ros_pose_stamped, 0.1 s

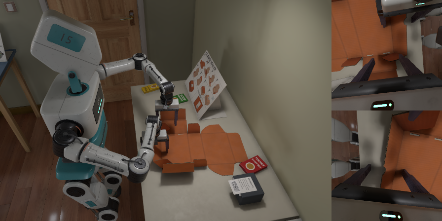R 394 -6 15, 0 8 -100, 100 4 0, 116. L 464 130 99, -2 -1 -100, -100 -3 2, 91. Base. Camera 446 -921 1156, 1 74 -67, 100 -3 -2
right_pose: {position: {x: 0.3944, y: -0.0064, z: 0.0152}, orientation: {x: -0.693, y: -0.720, z: -0.028, w: 0.026}}
right_gripper: {position: 0.1164}
left_pose: {position: {x: 0.4642, y: 0.1296, z: 0.0994}, orientation: {x: 0.716, y: -0.698, z: -0.006, w: 0.010}}
left_gripper: {position: 0.0907}
base: {forward: 0.0000, left: 0.0000, turn_left: 0.000}

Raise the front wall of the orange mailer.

right_pose: {position: {x: 0.3894, y: -0.0093, z: 0.0035}, orientation: {x: -0.694, y: -0.719, z: -0.005, w: 0.044}}
right_gripper: {position: 0.1160}
left_pose: {position: {x: 0.5030, y: 0.1287, z: 0.0890}, orientation: {x: 0.717, y: -0.697, z: 0.001, w: 0.002}}
left_gripper: {position: 0.0899}
